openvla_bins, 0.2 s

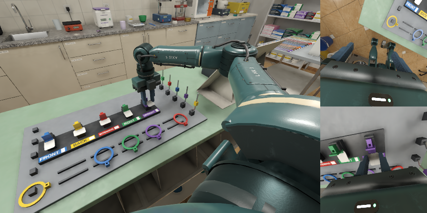R -52 -27 634, 3 79 62, 80 -38 45, 30. L -378 126 129, 0 77 64, 73 -44 52, 110. Base. Head -43 40. Camera 465, 0 -77 -64

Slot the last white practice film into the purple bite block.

125 131 132 128 135 134 0 128 128 128 128 128 128 255 128 128 128 128 128
